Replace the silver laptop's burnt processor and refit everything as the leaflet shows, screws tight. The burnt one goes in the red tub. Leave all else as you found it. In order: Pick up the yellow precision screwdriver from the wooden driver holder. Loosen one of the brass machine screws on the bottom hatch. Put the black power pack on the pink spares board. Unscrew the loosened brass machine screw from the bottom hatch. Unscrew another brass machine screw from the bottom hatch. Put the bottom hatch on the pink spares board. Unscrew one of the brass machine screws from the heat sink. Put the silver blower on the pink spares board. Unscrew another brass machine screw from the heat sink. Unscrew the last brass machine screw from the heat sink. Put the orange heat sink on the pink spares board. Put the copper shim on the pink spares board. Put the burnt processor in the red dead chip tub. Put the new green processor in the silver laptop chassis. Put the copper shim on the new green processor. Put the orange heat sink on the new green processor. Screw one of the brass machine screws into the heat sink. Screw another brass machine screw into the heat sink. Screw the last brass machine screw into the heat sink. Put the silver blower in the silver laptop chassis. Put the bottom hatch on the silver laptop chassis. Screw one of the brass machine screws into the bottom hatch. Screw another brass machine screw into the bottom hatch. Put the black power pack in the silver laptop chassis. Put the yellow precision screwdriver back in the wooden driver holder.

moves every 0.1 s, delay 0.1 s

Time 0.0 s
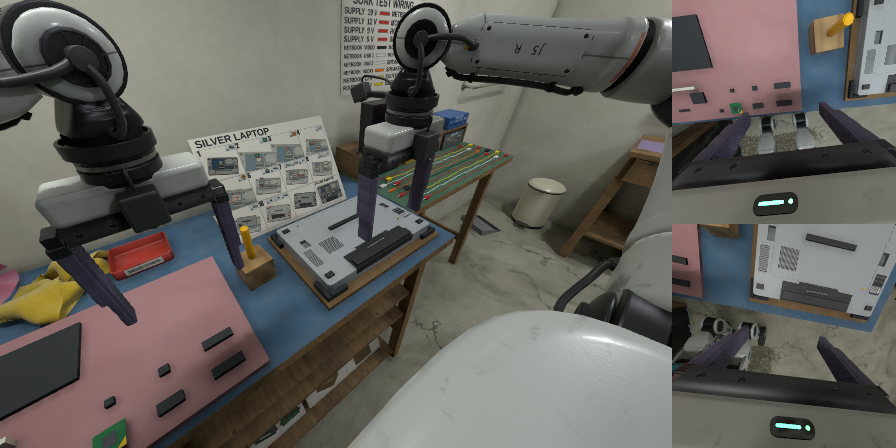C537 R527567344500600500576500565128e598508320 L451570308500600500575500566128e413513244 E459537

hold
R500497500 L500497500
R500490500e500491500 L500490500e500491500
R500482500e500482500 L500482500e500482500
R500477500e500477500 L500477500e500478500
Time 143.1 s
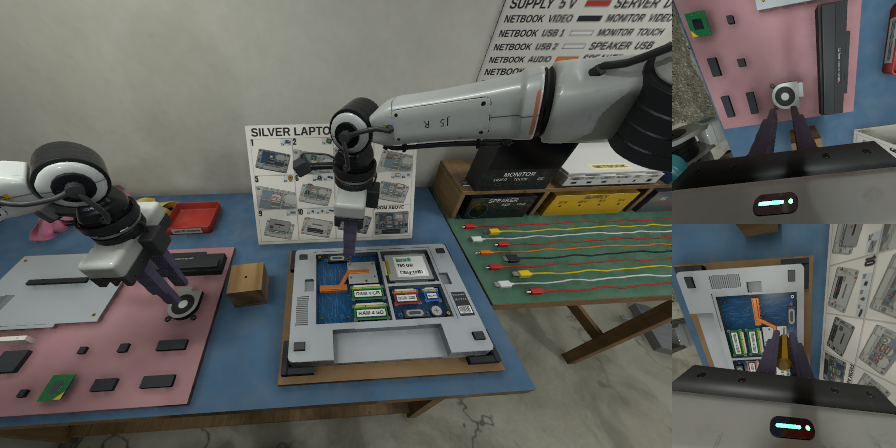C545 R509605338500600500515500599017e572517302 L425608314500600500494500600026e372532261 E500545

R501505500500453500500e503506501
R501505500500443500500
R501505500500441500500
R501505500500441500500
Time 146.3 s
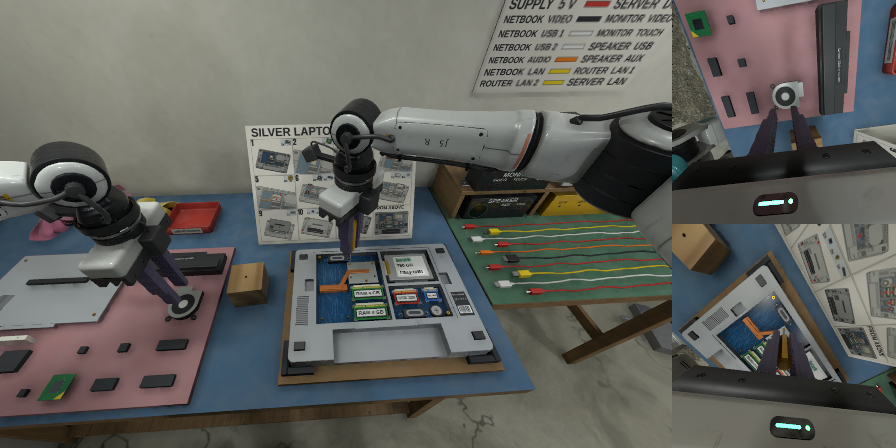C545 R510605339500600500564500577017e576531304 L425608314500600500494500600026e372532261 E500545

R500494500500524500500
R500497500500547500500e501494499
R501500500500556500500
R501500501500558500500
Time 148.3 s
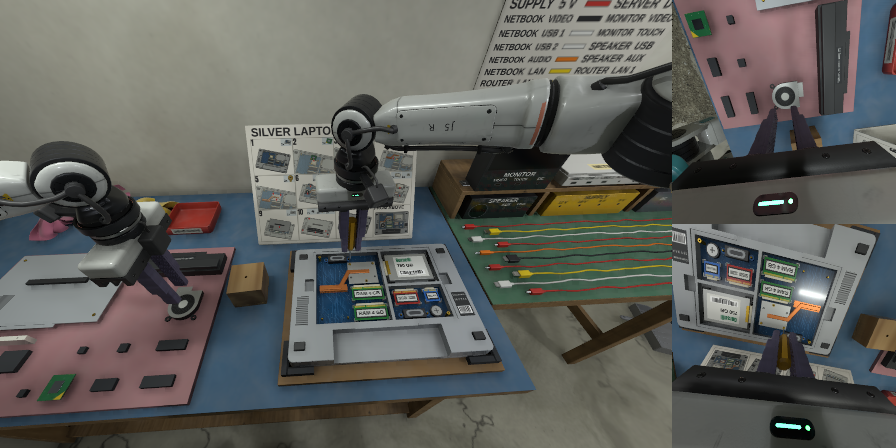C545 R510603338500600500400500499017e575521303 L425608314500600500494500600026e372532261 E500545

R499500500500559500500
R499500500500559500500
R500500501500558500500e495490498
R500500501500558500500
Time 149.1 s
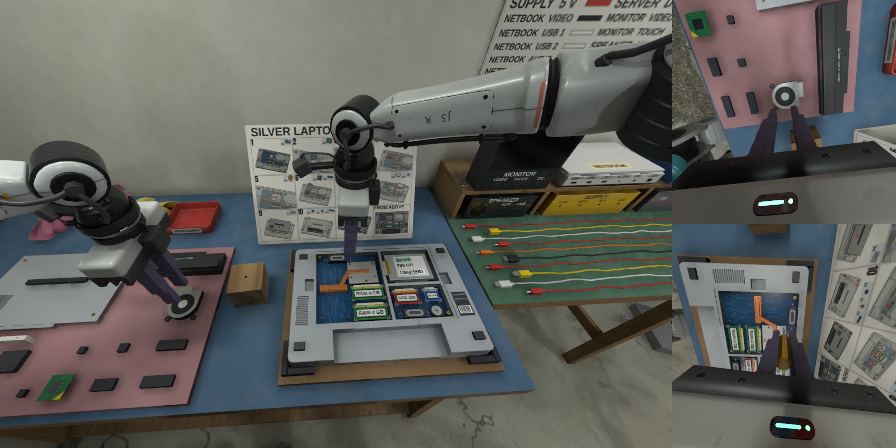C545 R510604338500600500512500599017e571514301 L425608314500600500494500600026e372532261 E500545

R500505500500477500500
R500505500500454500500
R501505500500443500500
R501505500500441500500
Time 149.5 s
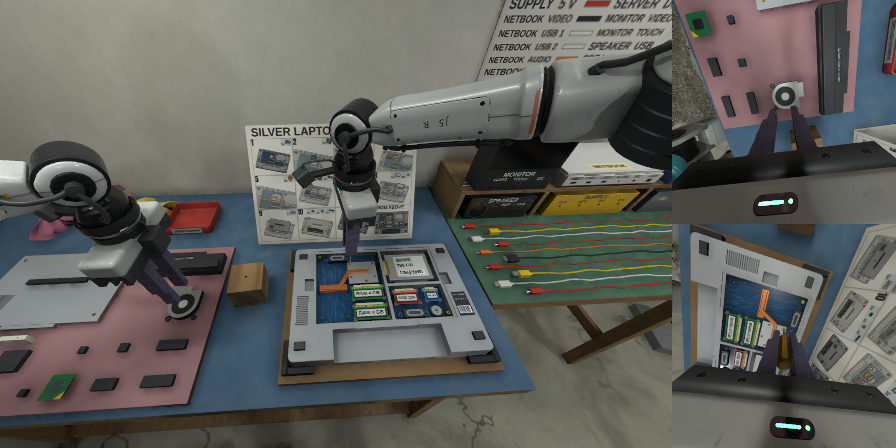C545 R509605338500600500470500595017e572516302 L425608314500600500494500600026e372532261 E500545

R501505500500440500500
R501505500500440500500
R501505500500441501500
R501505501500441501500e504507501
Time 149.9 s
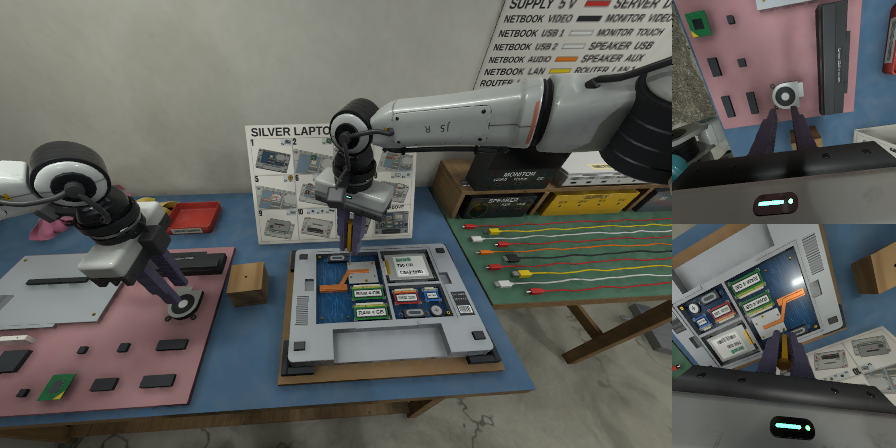C545 R510604338501600500407501537017e573520303 L425608314500600500494500600026e372532261 E500545

R501505501500440500500e502506501
R500505501500440500500e503508501
R500505501500440501500e504508501
R500505501500440501500
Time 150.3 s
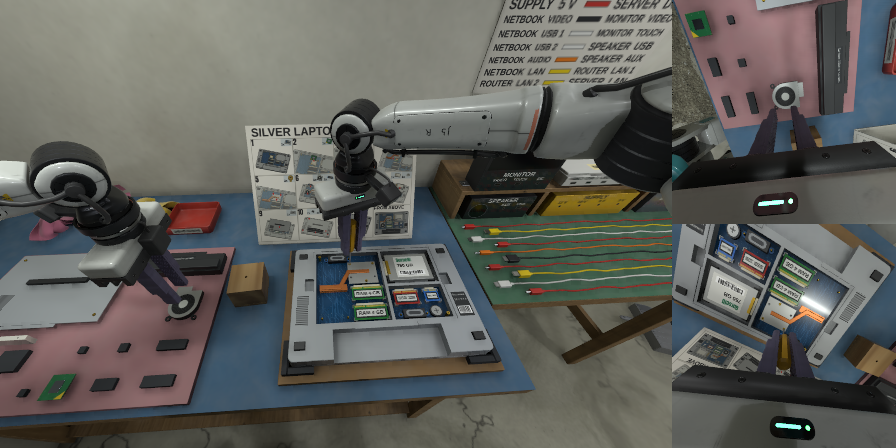C545 R510605338501600500412501452017e574523303 L425608314500600500494500600026e372532261 E500545

R500505501500440501500
R500505501500441501500
R499505501500441501500
R499505501500440501500
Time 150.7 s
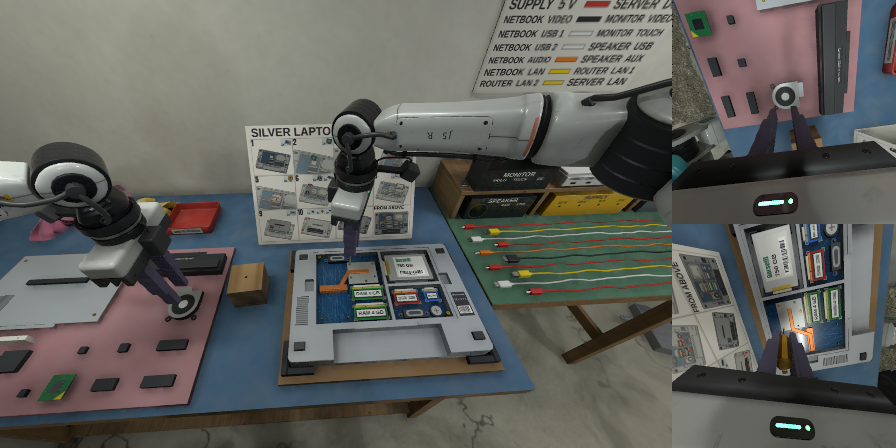C545 R510605338501600500482500402017e575525304 L425608314500600500494500600026e372532261 E500545

R499505501499440501500
R499506501499440501500
R498506501500441501500e499504501
R498506500500441501500
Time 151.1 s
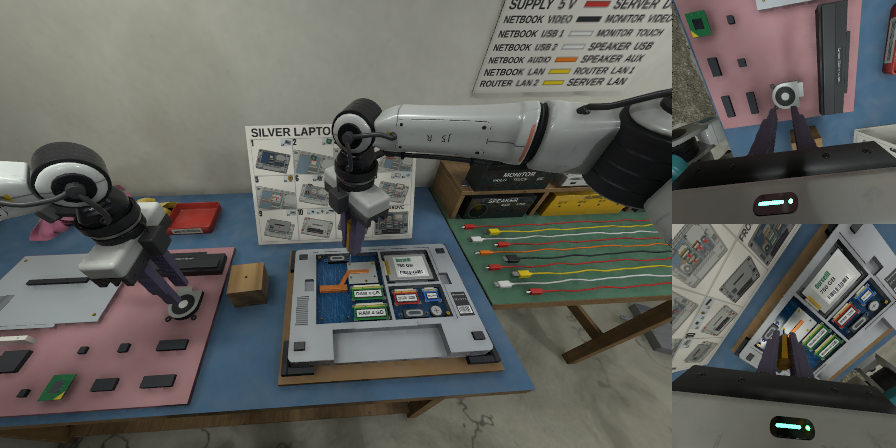C545 R510605339500600500565500424017e576528304 L425608314500600500494500600026e372532261 E500545

R498506500500440500500
R499506500499440500500
R499506500499440501500
R499506499499441501500
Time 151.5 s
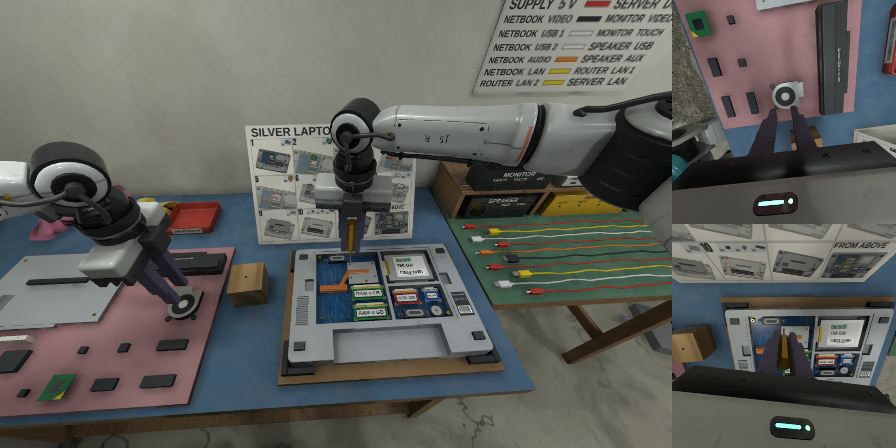C545 R510605339501600500600499502017e576529304 L425608314500600500494500600026e372532261 E500545

R499506499500441500500
R499506499500444500500
R500506500499465500500
R500506500499487500500
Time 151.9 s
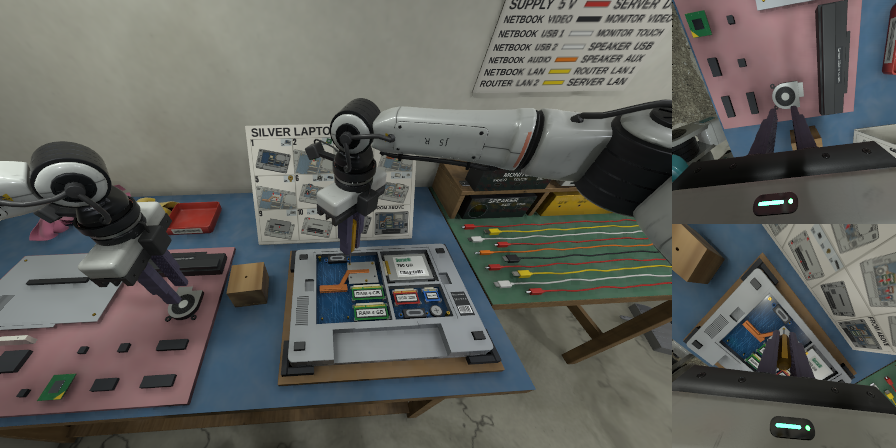C545 R510605339500600500567499574017e576531304 L425608314500600500494500600026e372532261 E500545

hold
hold
R500500500
R500495500500503501500
R501495500500524501500
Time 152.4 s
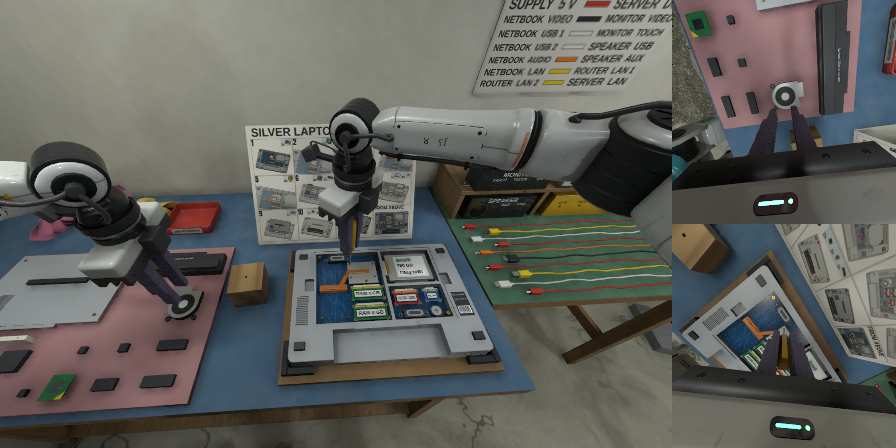C545 R509604339501600500564500577017e576531304 L425608314500600500494500600026e372532261 E500545

R501497500500547500500e501494499
R500499500500557500500
R500500500500558500500
R501500500500558500500
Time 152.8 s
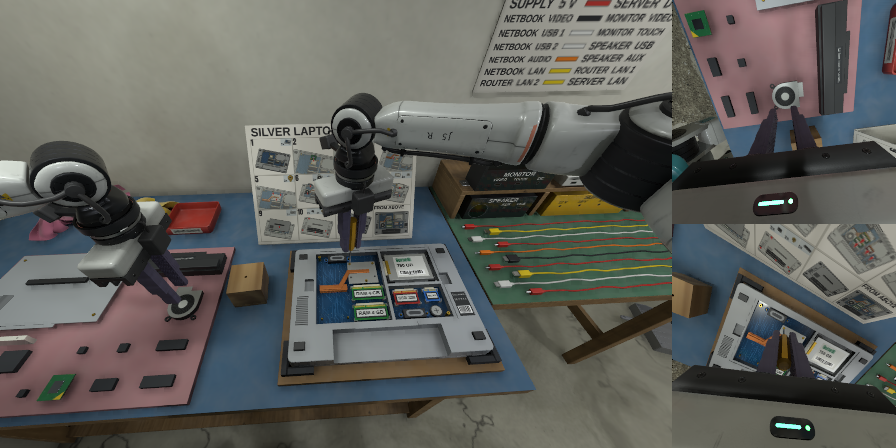C545 R510603339500600500596500529017e576529304 L425608314500600500494500600026e372532261 E500545

R501500500500558500500e498494500
R501500500500558500500
R500500500500559500500
R501500500500559500500
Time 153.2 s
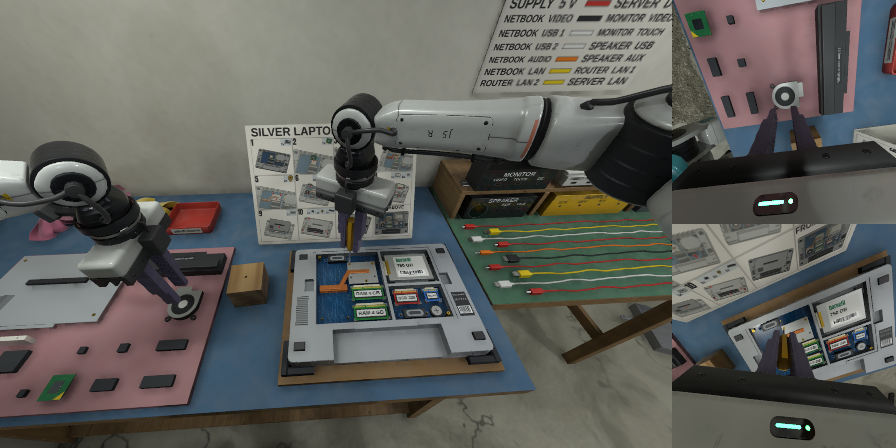C545 R510603338500600500584500445017e576527304 L425608314500600500494500600026e372532261 E500545

R501500499500558500500
R500500499500558500500
R500500499500559500500e499492499
R500500499501559500500
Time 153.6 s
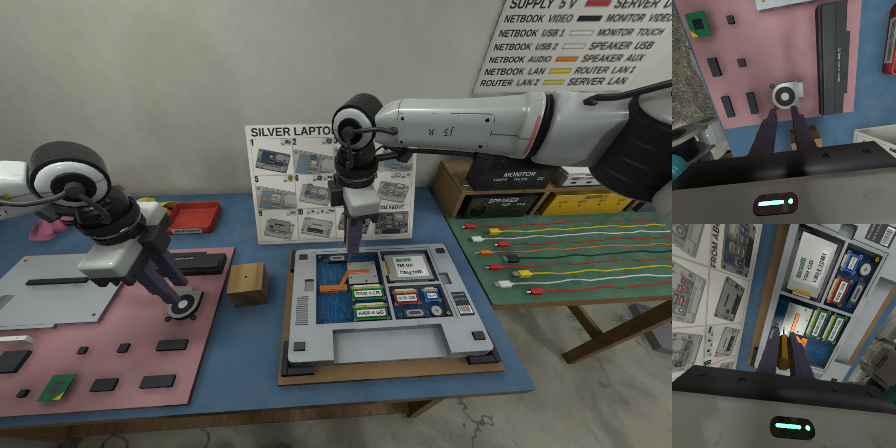C545 R510603338500600500510500401017e576526303 L425608314500600500494500600026e372532261 E500545

R500499500501558500500
R500500499500558500500
R499500500500559500500
R499500500500559500500
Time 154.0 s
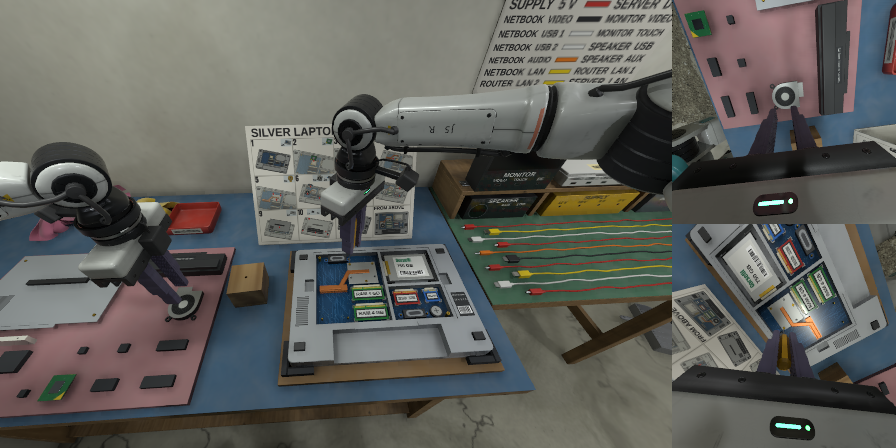C545 R510603338500600500429500429017e575523303 L425608314500600500494500600026e372532261 E500545

R499500499500558500500e497490498
R499500500500558500500
R499499500500559500500
R500500500500559500500
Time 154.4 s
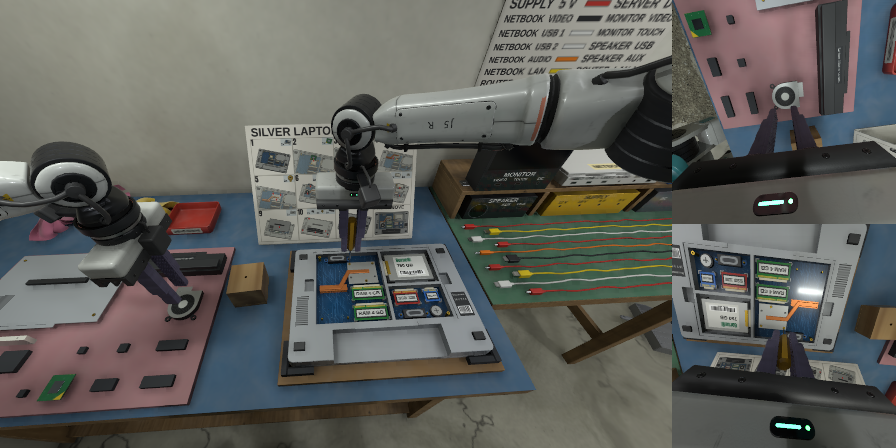C545 R510603338500600500400500510017e574519302 L425608314500600500494500600026e372532261 E500545

R500500500500558499500
R500500500500558499500
R499500501500559500500
R499501501500559500500
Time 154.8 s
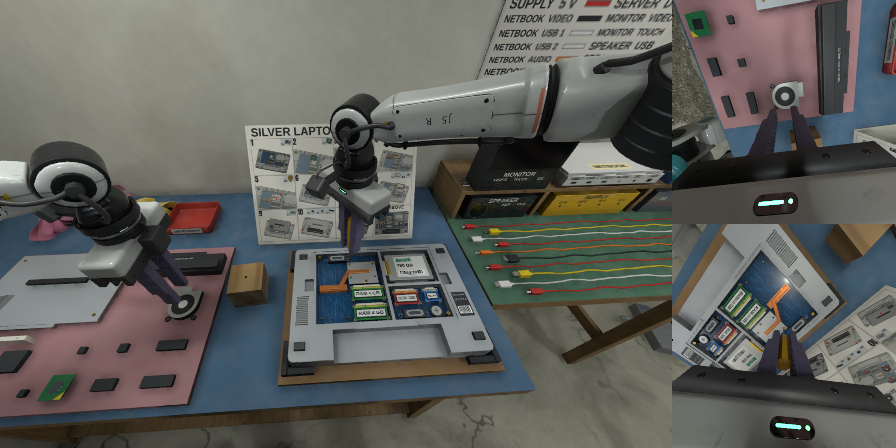C545 R510603338500600500445500583017e572516302 L425608314500600500494500600026e372532261 E500545

R500502500500554500500
R500504500500534500500
R500505500500508500500
R500505500500477500500
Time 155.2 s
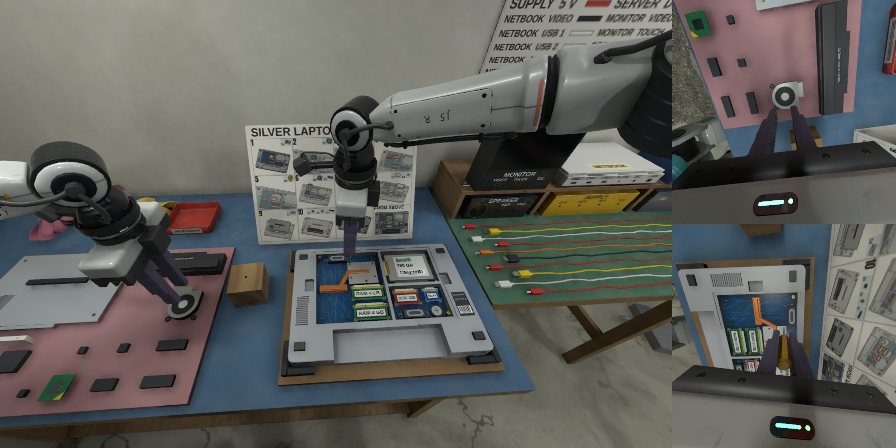C545 R510604338500600500512500599017e571514301 L425608314500600500494500600026e372532261 E500545

R500505500500453500500e502507502
R501505500500443500500
R501505500500441500500
R501505500500441501500
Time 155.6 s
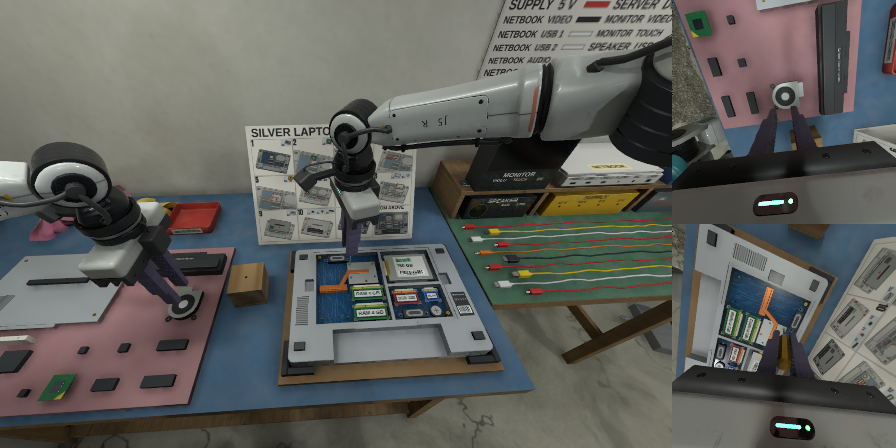C545 R509605338500600500460500592017e571516302 L425608314500600500494500600026e372532261 E500545

R501505500500440501500
R501505500500440500500
R501505501500440500500
R501505501500440501500
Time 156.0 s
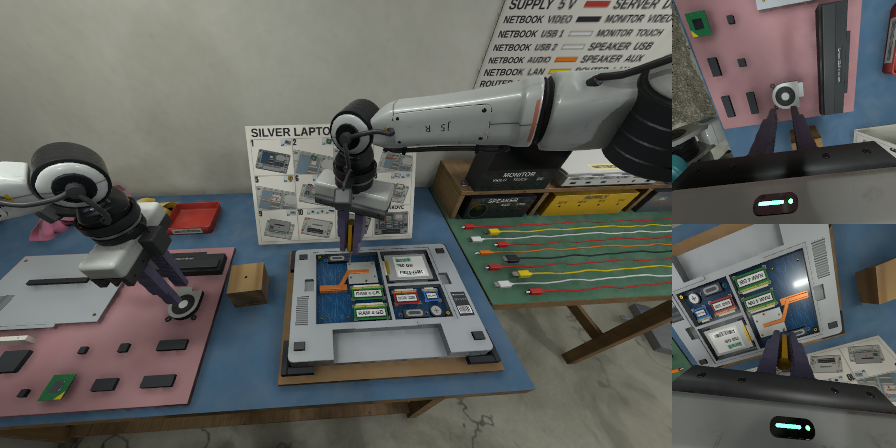C545 R510605338501600500404501527017e573520303 L425608314500600500494500600026e372532261 E500545

R501505501500441501500
R500505501500441501500e502506501
R500505501500440501500
R500505501500440501500
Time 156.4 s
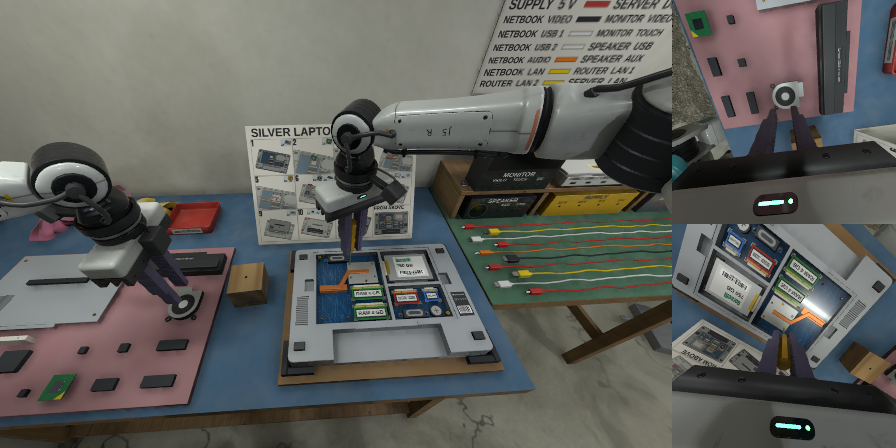C545 R510605338501600500418500443017e575523303 L425608314500600500494500600026e372532261 E500545

R499505501500440501500
R499505501500440501500
R499505501500440501500
R499505501500440501500
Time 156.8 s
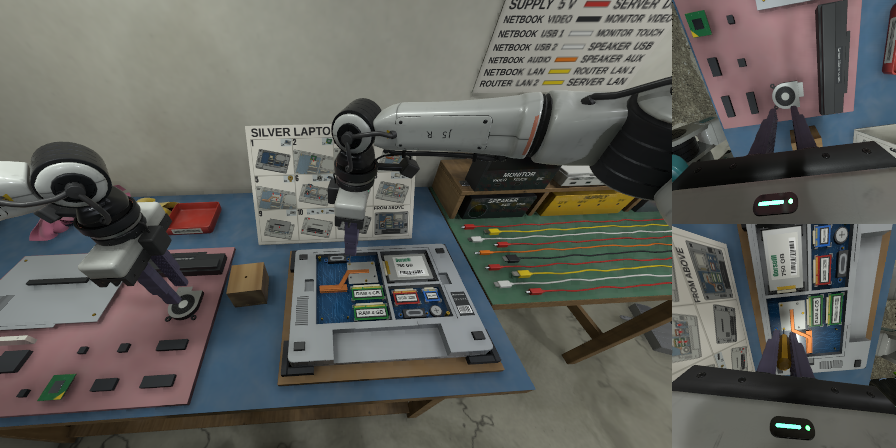C545 R510605338501600500493500400017e575525304 L425608314500600500494500600026e372532261 E500545

R499506501499441501500
R499506501499441500500e501505500
R499506500500440500500e501503500
R499506500500440501500
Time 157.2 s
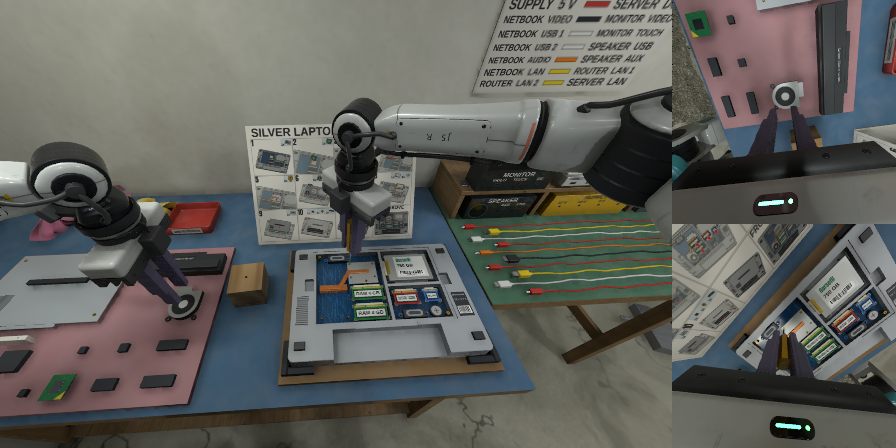C545 R510605339500600500564500423017e576527304 L425608314500600500494500600026e372532261 E500545

R499506500499440501500
R499506500499440500500
R499506499500440500500
R499506499500441500500
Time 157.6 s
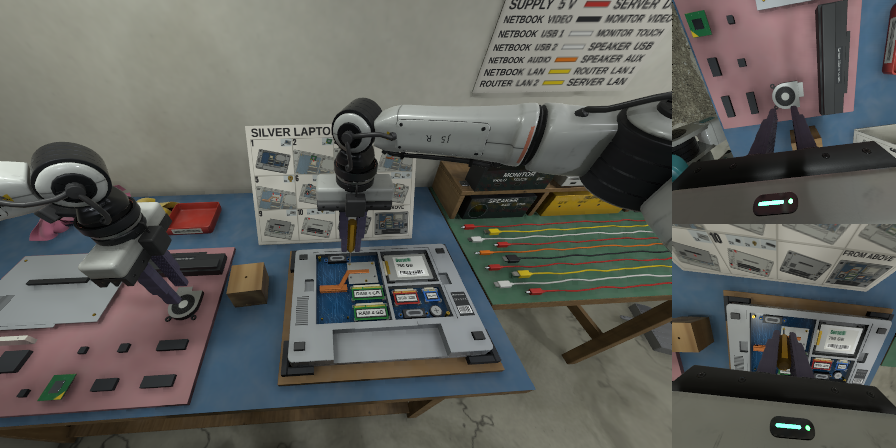C545 R510605339500600500599500513017e576529304 L425608314500600500494500600026e372532261 E500545

R499506499499445500500
R500506500499465500500
R500506500500487500500
R500506500500497500500
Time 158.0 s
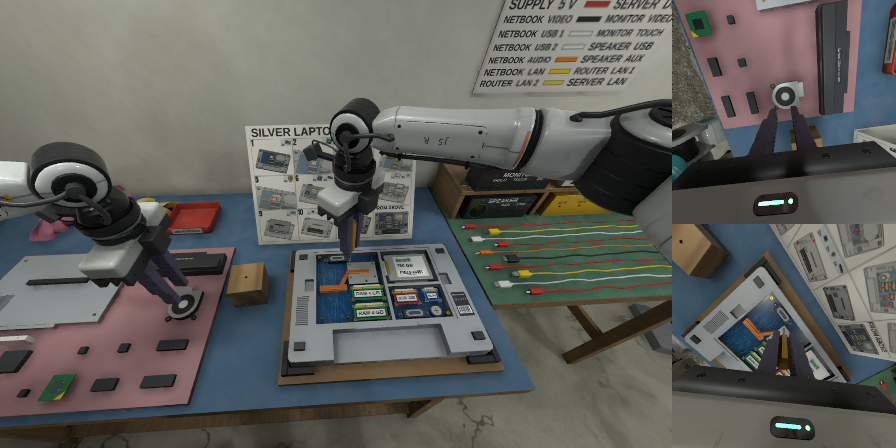C545 R509605339500600500568500574017e576531304 L425608314500600500494500600026e372532261 E500545

hold
hold
R501500500
R501496500500504501500
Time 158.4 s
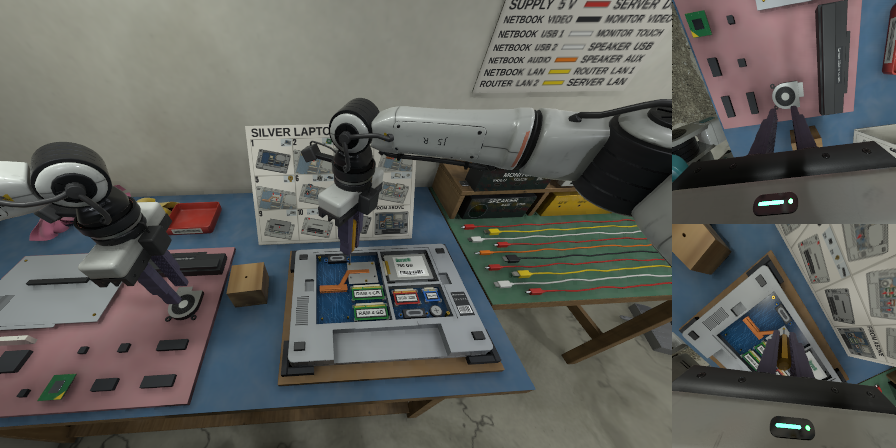C545 R509605339501600500564499577017e575531304 L425608314500600500494500600026e372532261 E500545

R501495500500524501500e502493499
R500496500500546500500
R500499500500556500500
R501500500500558500500
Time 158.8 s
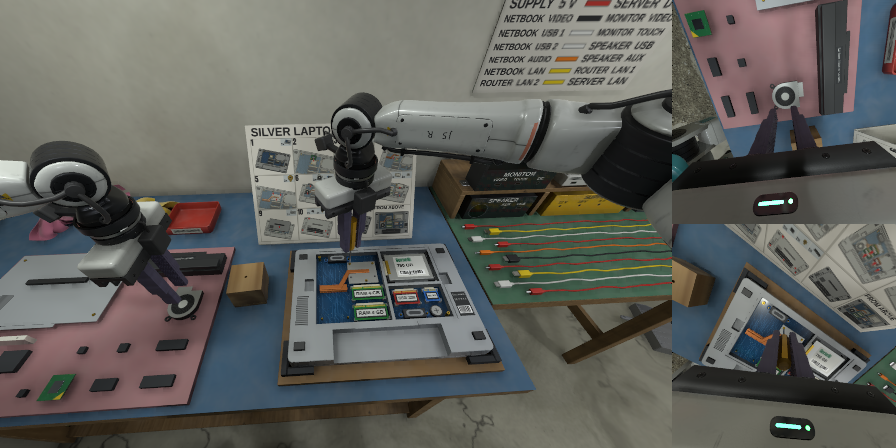C545 R510603339500600500592500540017e576528304 L425608314500600500495500600026e372532261 E500545

R501500500500559500500
R500500500500559500500
R500500500500558500500
R501500500500558500500e500493499
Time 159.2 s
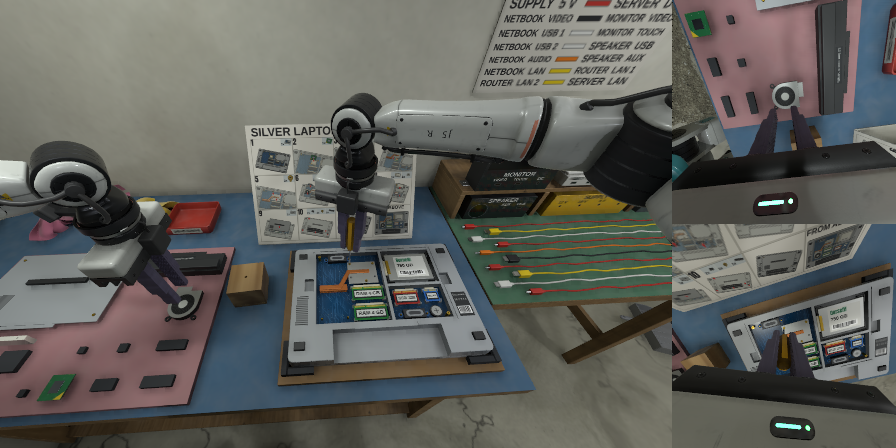C545 R510603338500600500589500454017e576527304 L425608314500600500494500600026e372532261 E500545

R501500500500558501500
R500500499500559500500
R500500499500559500500
R500500500500558500500
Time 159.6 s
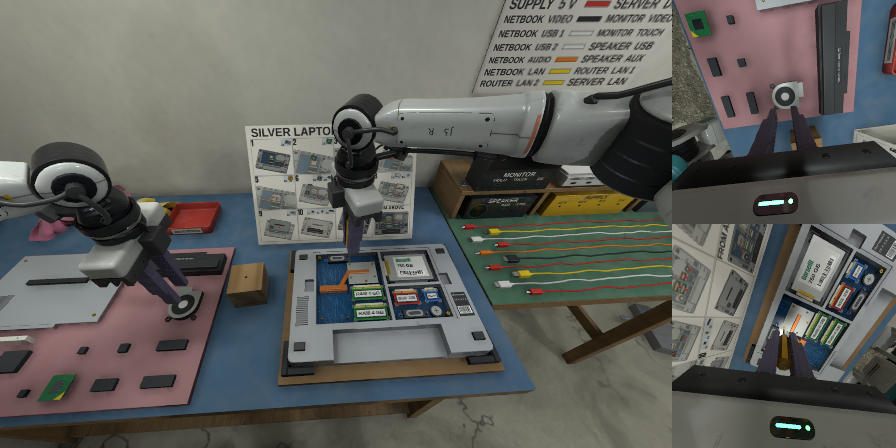C545 R510603338500600500532500405017e576525303 L425608314500600500494500600026e372532261 E500545

R500500500500558500500e500492498
R500500499501559500500
R500499499501559500500
R500499499500558500500
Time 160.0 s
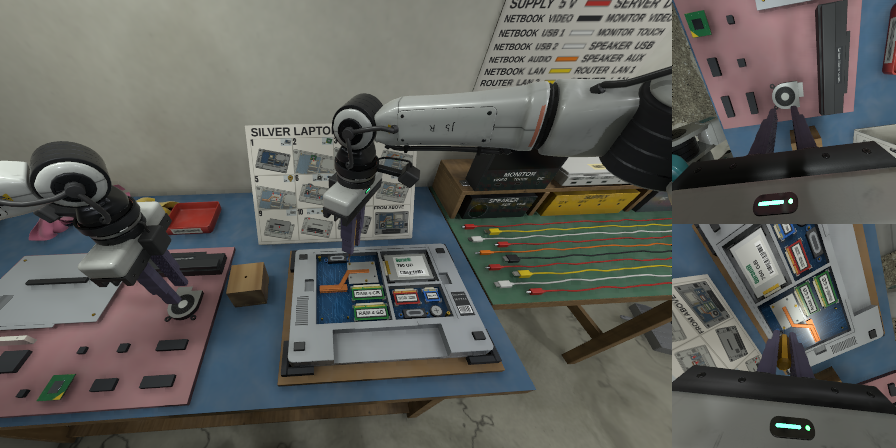C545 R510603338500600500437500422017e575522303 L425608314500600500494500600026e372532261 E500545

R499500500500558500500
R499500500500559500500
R499500500500559500500e496490498
R499500500500558500500
